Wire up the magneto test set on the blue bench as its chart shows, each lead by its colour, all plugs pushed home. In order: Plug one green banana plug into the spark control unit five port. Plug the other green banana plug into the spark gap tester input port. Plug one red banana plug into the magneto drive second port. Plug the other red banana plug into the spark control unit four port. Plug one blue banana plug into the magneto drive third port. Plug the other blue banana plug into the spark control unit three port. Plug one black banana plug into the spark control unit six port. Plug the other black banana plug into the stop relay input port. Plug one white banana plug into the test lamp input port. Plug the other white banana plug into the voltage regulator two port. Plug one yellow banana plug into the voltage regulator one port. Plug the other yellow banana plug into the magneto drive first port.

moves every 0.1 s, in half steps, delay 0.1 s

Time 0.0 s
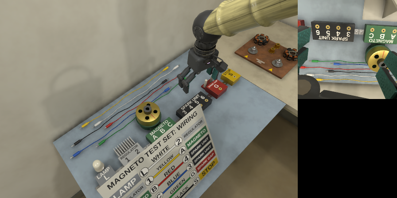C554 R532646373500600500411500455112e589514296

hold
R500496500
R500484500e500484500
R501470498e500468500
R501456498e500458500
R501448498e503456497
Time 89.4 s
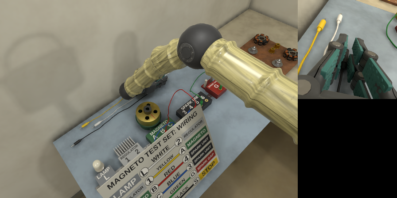C554 R502708432571538559564500423011e524591356

hold
hold
R507488503
R515470510
R530440520501500506500
R544422525501498511500e549408522
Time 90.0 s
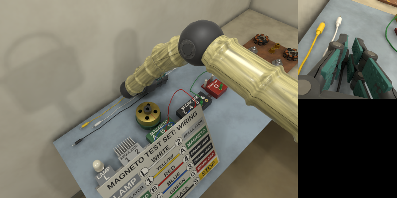C554 R504705433571538560564500424011e525588356

R558416534502496523500e574388529
R565426540502492530500e593382529
R573440544499488536500e611388531
R578452543495486537500e626402532
R578466540491486536500e634420531
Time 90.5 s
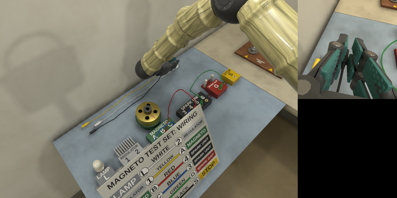C554 R519686442557551564568516428011e546560363

R572474538488486534500e637438528
R570478531483484530500e645450525
R566478520480484528500e650458518
R564476498476484527500e655462509
R558476473471482526500e658466502
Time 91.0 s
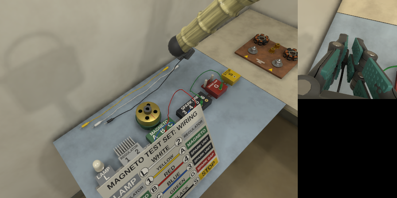C554 R539678451529572562570528435011e583543370

R542480449468482523500e653478495
R526484433464482522500e644492493
R515488427458482520500e636512494
R510490428455482520500e631532498
R507492428454484519500e624552500
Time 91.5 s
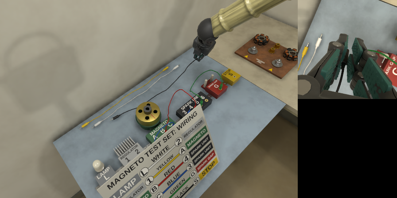C554 R549674438503592539575524438011e623539368

R506492425452486518500e616568504
R506494423449486515500e603578503
R510496418446486516500
R515506412446488516500
R520518405450492514500
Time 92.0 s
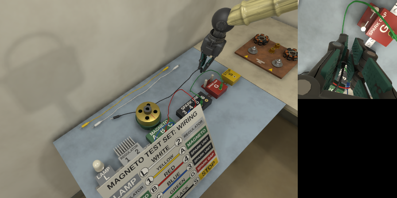C554 R551672418484599497580511441011e652555368

R524536416464494509500
R523548436476496504500
R519544461
R511530480
R506514489
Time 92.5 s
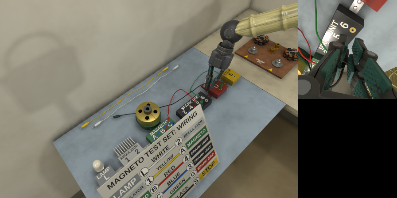C554 R557682400477592469582501443011e663569368

R502504494500500500500
hold
R500498500
hold
hold
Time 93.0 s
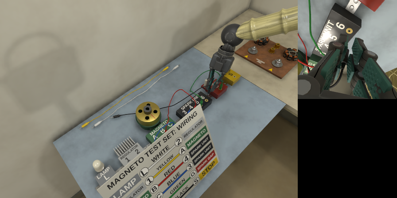C554 R558684398477592469582501443011e663570368

R498498499
hold
R498508499
R498524499e495514506
R500534500e494516508
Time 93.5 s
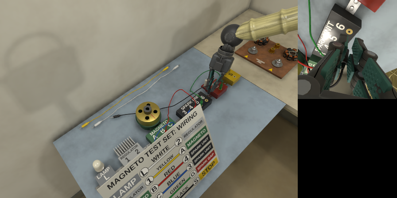C554 R558685398477592468582501443011e663570368

R500536500
R500532500
R500526497
R500522497
R500520500
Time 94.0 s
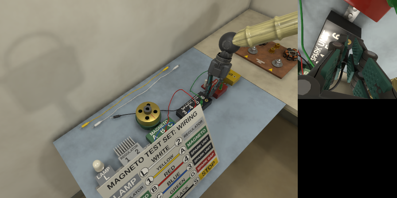C554 R558694398477592468582501443011e660573370

R500516500
hold
hold
hold
R498508499
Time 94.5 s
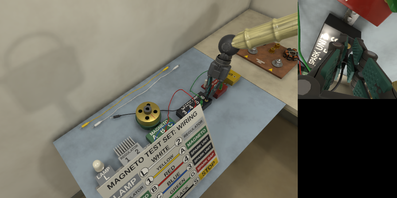C554 R558696399477592468582501443011e658573371

R498516499
R498520499
R500520500
R500522500
R500522500
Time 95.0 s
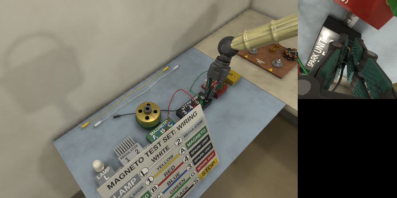C554 R558699399477592468582501443011e657574372

hold
hold
R500506500
R500496500
R498494499
